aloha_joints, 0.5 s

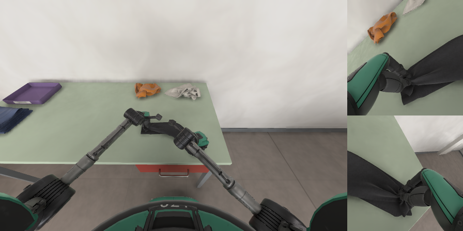R joints 10 13 -42 107 -23 -106 89, 390 -112 828, 0 1 -100, 60 -80 0, 0, tips 14 43 125, 22 52 126, 3 51 125, -13 47 122, -28 49 109. L joints 22 27 -36 95 11 -67 40, 520 156 826, -1 0 -100, -100 -4 1, 0, tips 15 -41 125, 22 -54 127, 4 -50 125, -13 -47 122, -27 -49 109. Torso joints 334. Base. Head 0 46. Camera 100 0 1389, 66 0 -75, 0 -100 0
[0.391, 0.471, -0.625, 1.665, 0.184, -1.173, 0.702, 0.00, 0.015, -0.041, 0.125, 0.022, -0.054, 0.127, 0.004, -0.050, 0.125, -0.013, -0.047, 0.122, -0.027, -0.049, 0.109, 0.173, 0.221, -0.740, 1.874, -0.408, -1.848, 1.550, 0.00, 0.014, 0.043, 0.125, 0.022, 0.052, 0.126, 0.003, 0.051, 0.125, -0.013, 0.047, 0.122, -0.028, 0.049, 0.109, 0.334, 0.000, 0.000, 0.000, -0.001, 0.799]

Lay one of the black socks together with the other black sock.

[0.389, 0.470, -0.625, 1.660, 0.181, -1.168, 0.702, 0.00, 0.022, -0.085, 0.098, 0.018, -0.025, 0.112, 0.005, -0.039, 0.119, -0.013, -0.047, 0.122, -0.027, -0.050, 0.109, 0.168, 0.222, -0.741, 1.873, -0.409, -1.844, 1.554, 0.00, 0.021, 0.088, 0.097, 0.018, 0.025, 0.112, 0.005, 0.038, 0.118, -0.013, 0.048, 0.122, -0.028, 0.050, 0.109, 0.334, 0.000, 0.000, 0.000, 0.000, 0.799]
